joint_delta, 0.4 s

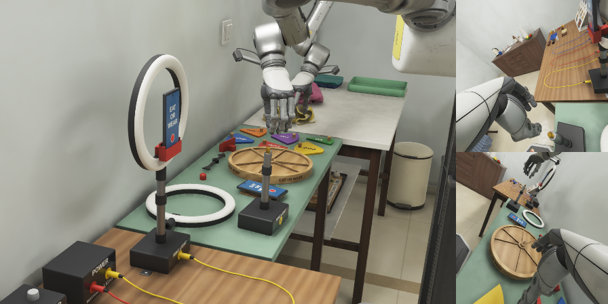R joints 79 79 -128 110 -151 -12 -142, 418 -325 942, 5 11 -99, 44 89 12, 104, tips 9 -10 133, 25 112 135, 6 113 135, -11 113 131. L joints 83 62 -101 137 93 -98 -151, 422 286 1068, 0 0 -100, 48 -88 -1, 34, tips 14 -26 134, 25 -75 135, 7 -76 135, -11 -76 131. Torso joints 894. Base. Camera 227 1691 1490, 20 -92 -33, -97 -23 4

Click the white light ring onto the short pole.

R501500500503501503499500t500500500i500501500m501500500r500501500 L499502500502499501501499t500500500m500500500r500500500 B503553598
